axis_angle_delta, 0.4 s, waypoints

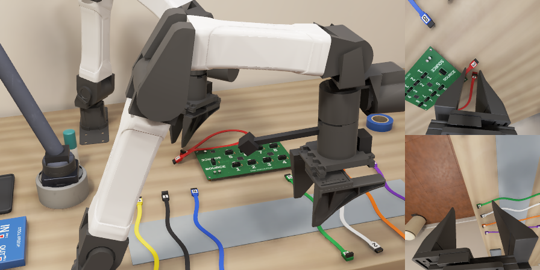R 398 -299 125, 4 -2 -100, -3 100 -2, 75. L 245 73 56, -7 -4 -100, -66 75 2, 26. Camera 131 -959 630, 14 87 -48, 98 -17 -2

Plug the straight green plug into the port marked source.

right position: 0.4 0.6 -0.2; rotation: 0.61 -0.18 -0.78 2.4; gripper: 7.1
left position: 0.0 0.5 0.4; rotation: 0.22 -0.01 -0.97 1.1
